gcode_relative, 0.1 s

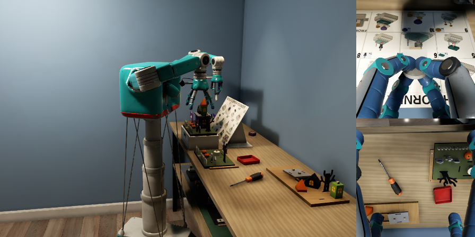R 381 -305 364, 0 1 -100, 30 95 1, 126, tips 0 -73 123, 72 0 123, 0 72 123, -72 0 123. L 313 382 318, -1 1 -100, -96 27 1, 4, tips 0 8 123, 8 0 123, 0 -9 123, -9 0 123. Base. Camera 779 -1768 658, -32 92 -23, 94 33 0

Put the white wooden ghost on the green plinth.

T2 G91 G1 X5.4 Y-28.2 Z2.7 A0.0 B0.0 C0.0 S0.0
